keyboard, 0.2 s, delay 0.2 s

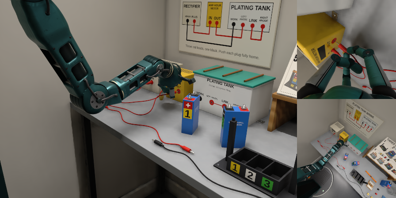R 96 378 1081, 11 80 59, -80 42 -42, 17, tips 0 30 105, 9 5 149, -9 5 150. Base. Camera 437, 0 35 94, 100 0 0

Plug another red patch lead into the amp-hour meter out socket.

> d1 f1 w4 x4
